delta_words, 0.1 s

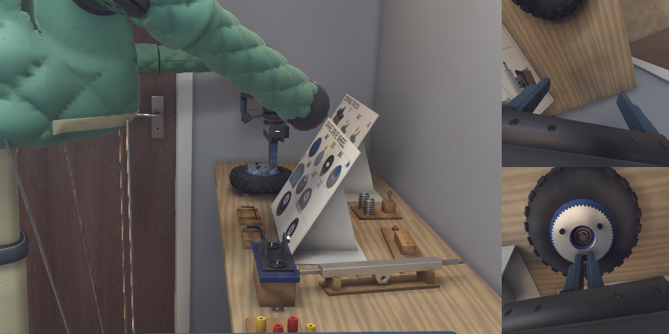R 83 497 2019, 1 100 0, -14 0 99, 7. L 41 410 2248, 0 100 0, -85 0 52, 110. Base. Camera 591, 1 25 97, 100 -3 0

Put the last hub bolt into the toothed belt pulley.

R left 1 down 1 cw 25 close 7 L right 0 B500500500
